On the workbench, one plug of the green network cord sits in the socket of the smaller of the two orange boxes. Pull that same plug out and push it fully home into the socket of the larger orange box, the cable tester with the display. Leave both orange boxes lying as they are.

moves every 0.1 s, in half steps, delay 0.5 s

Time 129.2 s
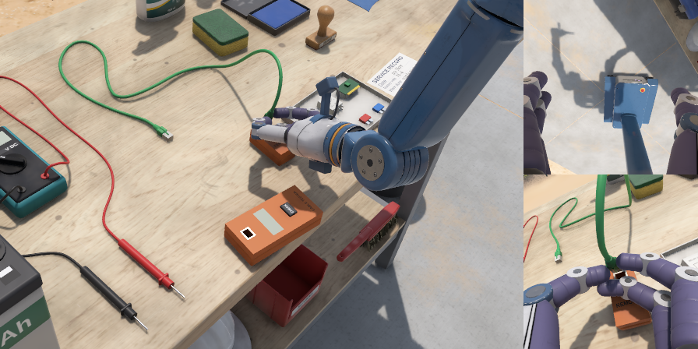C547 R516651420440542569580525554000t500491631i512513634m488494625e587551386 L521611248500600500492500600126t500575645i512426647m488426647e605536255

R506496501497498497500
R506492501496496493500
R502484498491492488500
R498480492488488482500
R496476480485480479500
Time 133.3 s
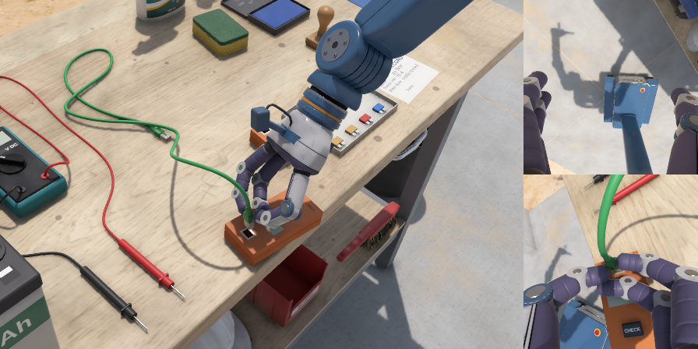C547 R512650372456575450454529584000t500490632i512513634m488494625e597546405 L521611248500600500492500600126t500575645i512426647m488426647e605535255

R504500499495496495500
R504502499492490491500
R504506501
R505508503500498498500
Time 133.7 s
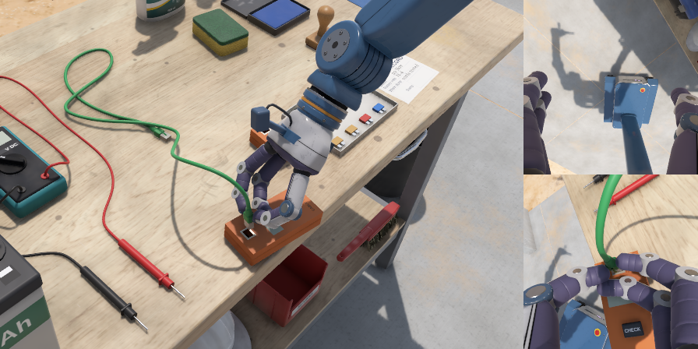C547 R512650372456575450454529584000t500490632i512513634m488494625e597546405 L521611248500600500492500600126t500575645i512426647m488426647e605535255

R505506503
R505504503
R505504503
hold
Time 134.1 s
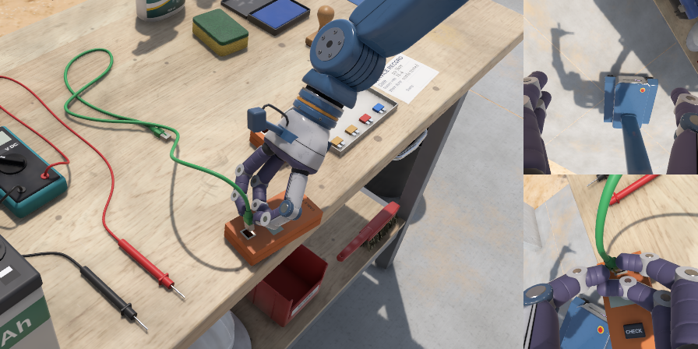C547 R512651372460574446452533581000t500490632i512513634m488494625e596547405 L521611248500600500492500600126t500575645i512426647m488426647e605535255

R503502503
R500500502
hold
R503500503
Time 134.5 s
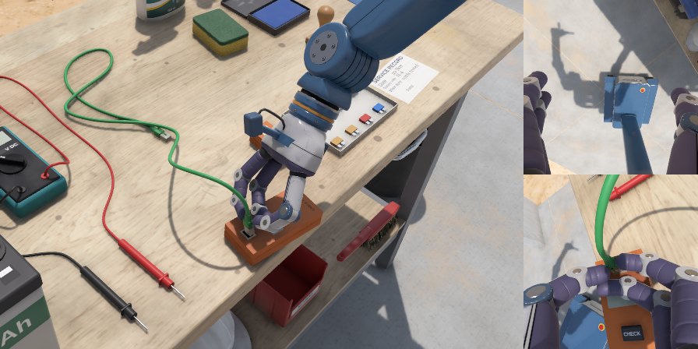C547 R512653372461575446451534581000t500490632i512513634m488494625e595549405 L521611248500600500492500600126t500575645i512426647m488426647e605535255

hold
R505502503
hold
hold
